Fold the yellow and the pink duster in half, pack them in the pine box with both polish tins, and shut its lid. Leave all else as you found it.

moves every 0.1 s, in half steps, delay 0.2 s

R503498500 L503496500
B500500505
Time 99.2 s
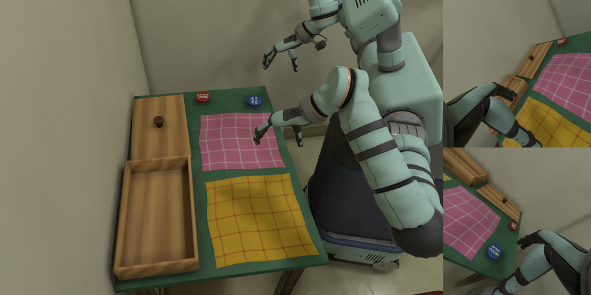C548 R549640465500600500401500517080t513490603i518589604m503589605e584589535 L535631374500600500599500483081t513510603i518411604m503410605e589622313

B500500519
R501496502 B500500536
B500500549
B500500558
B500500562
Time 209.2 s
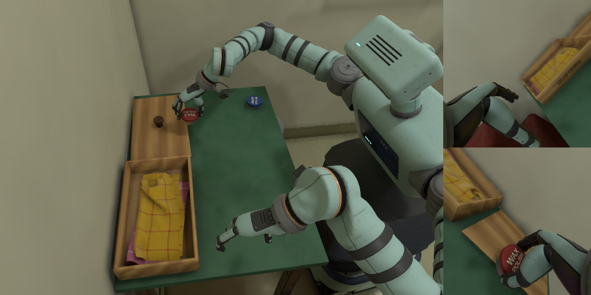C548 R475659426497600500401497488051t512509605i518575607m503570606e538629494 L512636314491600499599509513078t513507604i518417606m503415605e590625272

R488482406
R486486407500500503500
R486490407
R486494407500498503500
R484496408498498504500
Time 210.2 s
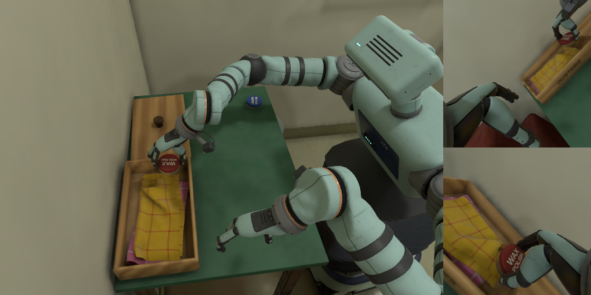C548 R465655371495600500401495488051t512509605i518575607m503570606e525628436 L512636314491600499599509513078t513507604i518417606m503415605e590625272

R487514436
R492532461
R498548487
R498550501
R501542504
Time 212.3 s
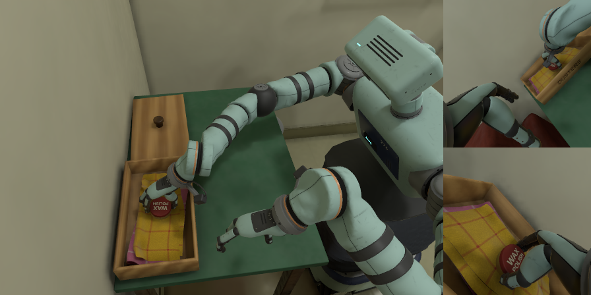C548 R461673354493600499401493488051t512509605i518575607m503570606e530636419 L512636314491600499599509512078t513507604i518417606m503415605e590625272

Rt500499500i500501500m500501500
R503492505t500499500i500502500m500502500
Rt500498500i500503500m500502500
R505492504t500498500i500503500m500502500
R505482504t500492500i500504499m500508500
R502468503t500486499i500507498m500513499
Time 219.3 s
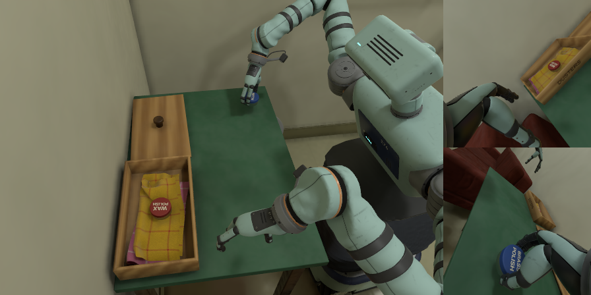C548 R524665455500600500445500417049t512508605i518570605m503570605e591605518 L512636314491600499599509513078t513507604i518417606m503415605e590626273

R442484435498530504500
R437484434498530504500
R434484434498530504500e374598474
R434484434498532504500e379586453
R436484433499532506500
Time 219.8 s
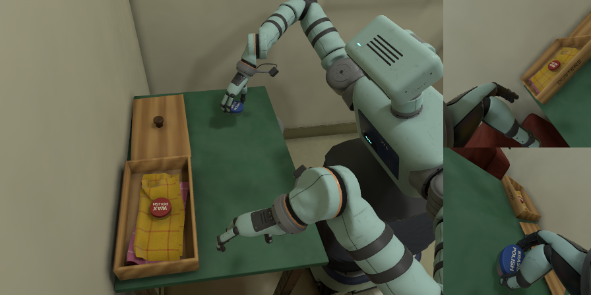C548 R508662438499600499423498436049t512508605i518570605m503570605e563621515 L512636314491600499599509513078t513507604i518417606m503415605e590626273

R437484432501530504500
R437484432500530503500
R437484432501530504500
R437484432501530504500
R436484433501530504500
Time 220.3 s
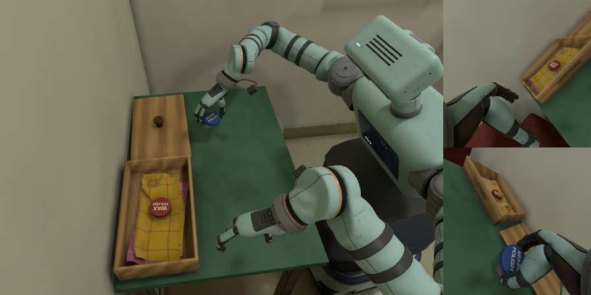C548 R489658420497600498408497462049t512508605i518570605m503570605e538632495 L512636314491600499599509513078t513507604i518417606m503415605e590625272

R438486433501528504500
R447488428499522506500
R453490423499514506500t502513499i499492500
R461494420501508504500
R465496415
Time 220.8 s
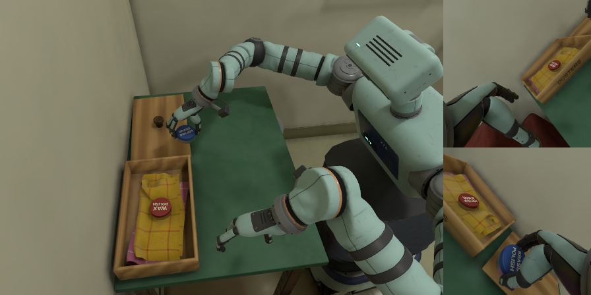C548 R472655400496600499401495486049t512508605i518570605m503570605e526632468 L512636314491600499599509513078t513507604i518417606m503415605e590625272

R468496413
R472498415
R475506427499498506500
R481518442
R489536466
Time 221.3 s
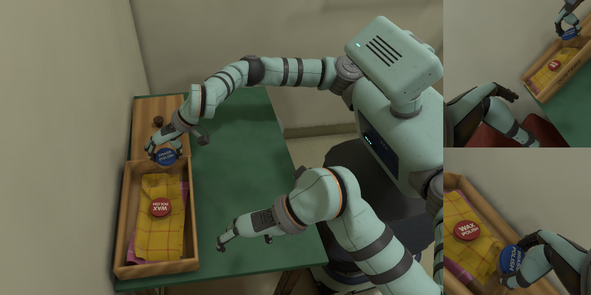C548 R461655377495600499401495488049t513508605i518571605m503570605e524631442 L512636314491600499599509513078t513507604i518417606m503415605e590625272

R496548488
R502546499
R504538502
R504530502
R502524503
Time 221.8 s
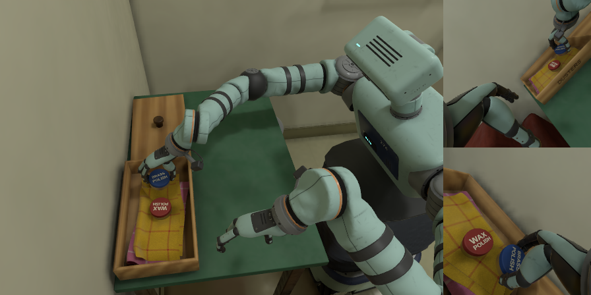C548 R459665371493600499401493488049t513508605i518571605m503570605e524636437 L512637314491600499599509512078t513507604i518417606m503415605e590625272

R502518503t500513499m501496500
R502510503
R504504502
hold
hold
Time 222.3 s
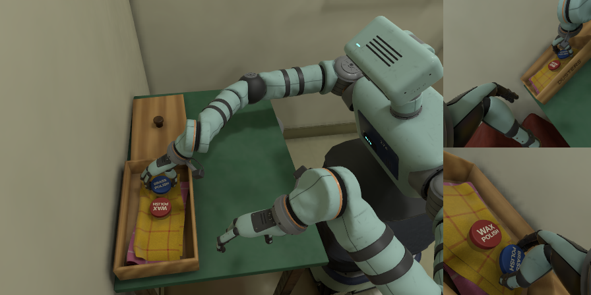C548 R459673371493600499401493487049t513508605i518571605m503570605e524640438 L512636314491600499599509513078t513507604i518417606m503415605e590625272

hold
R501496502
Rt500506500i500496500m500498500
R502494503t500501500i500500501m500500501
Rt500499500i500501500m500501500
R504494502t500498500i500501500m500502500
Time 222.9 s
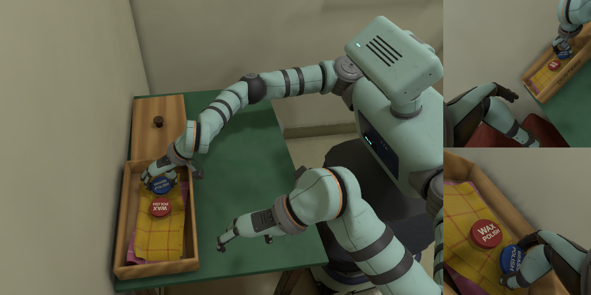C548 R459673371493600499401493487051t513508605i518571606m503571606e524640438 L512636314491600499599509513078t513507604i518417606m503415605e590625272

R504492502t500498500i500502499m500502499
Rt500497500i500503500m500503500
R502486503t500492500i500508500m500508500
R502474503m500508500
R504456502
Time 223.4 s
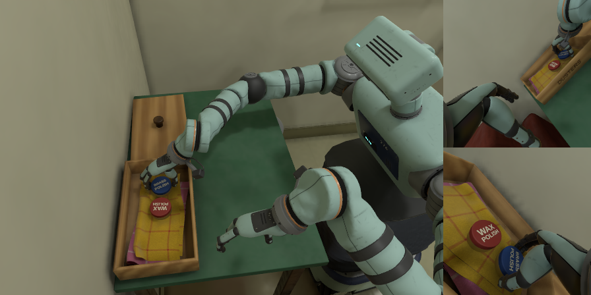C548 R459672371493600499401493487057t513505605i518575605m503574606e524640438 L512636314491600499599509512078t513507604i518417606m503415605e590625272

R504436502e502464486
R500430514
R497440534500500503500
R493462559
R486480588500498503500
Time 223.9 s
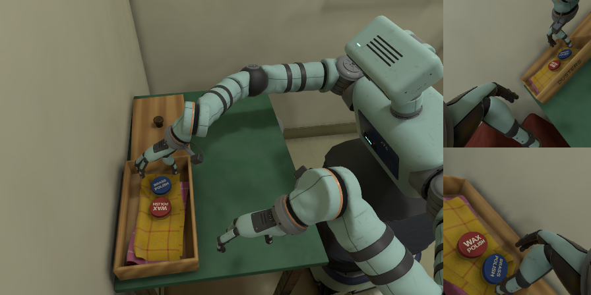C548 R458656374492600499401492487070t512498605i518581606m503581605e524631440 L512636314491600499599509512078t513507604i518417606m503415605e590625272

R483492605499498506500
R484494609499498506500
R484494609499498506500
R486496608499498506500
R484496606501498504500e519504575
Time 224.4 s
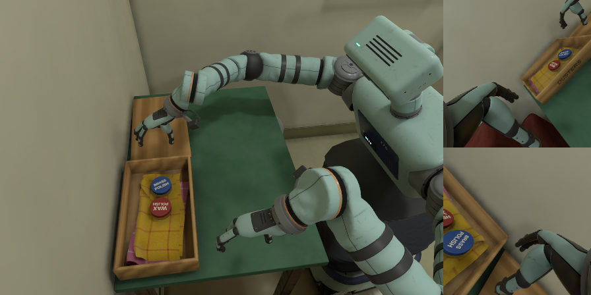C548 R453654401487599498402487486070t512498605i518581606m503581605e525634464 L512636314491600499599509512078t513507604i518417606m503415605e590625272

R483496605500498503500e521500568
R484502599500498503500
R488514587500498503500
R490520566
R494520541
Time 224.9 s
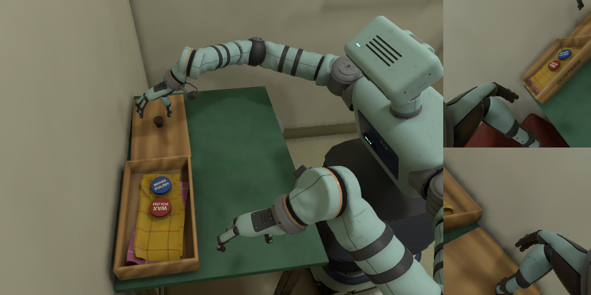C548 R449656428483599497403483484070t512498605i518581606m503581605e531635484 L512636314491600499599509512078t513507604i518417606m503415605e590626272

R499514520
R502504506
hold
hold
R503508500t500502500i499498500m500497500
R503524500t500505500i499496500m500495500
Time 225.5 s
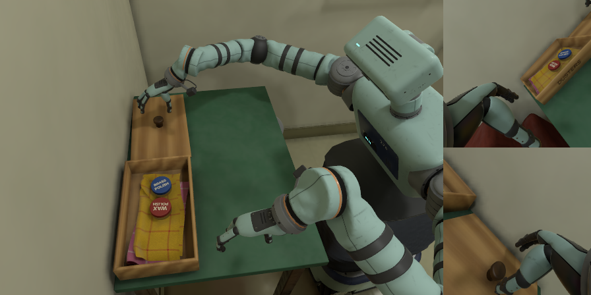C548 R448659434483599497403483484070t512498605i518581606m503581605e533637488 L512636314491600499599509512078t513507604i518417606m503415605e590625272

R502540499i500496500
R502550499t500504500i500496500m500495500
R503542500t500504500i500496500m500495500
R503526500t500504500i500496500m500495500
R503510500t500504500i500496500m500495500
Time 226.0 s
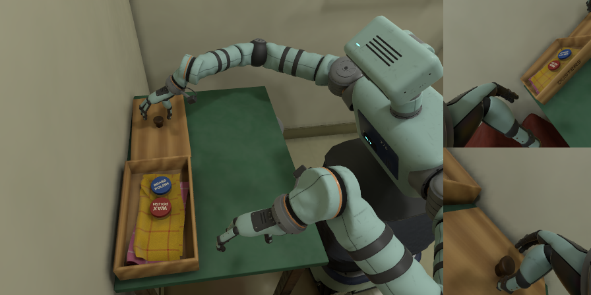C548 R448669434483599497403483484060t513503605i518576606m503575605e534641489 L512636314491600499599509512078t513507604i518417606m503415605e590626272

Rt500504500i500496500m500495500
Rt500504500i500496500m500495500
Rt500504500i500496500m500495500
Rt500504500i500495500m500495500
Rt500504500i500495500m500495500
